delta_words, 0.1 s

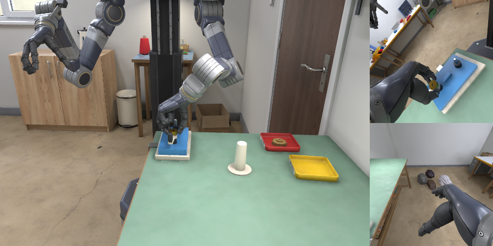R -420 179 903, 47 83 -31, -47 -7 -88, 96, tips 15 -12 123, 21 106 124, 4 106 125, -13 107 122, -28 104 102. L -36 374 841, 0 100 0, 93 0 -37, 23, tips 19 -26 123, 26 -64 126, 5 -63 125, -9 -41 57, -22 -41 51. Base. Camera 459, 0 38 92, 100 -1 0

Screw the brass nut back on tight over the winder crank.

R right 0 L right 1 away 1 ccw 7 open 12t498506501i499493499m501492500r500500502l501500502 B500500500
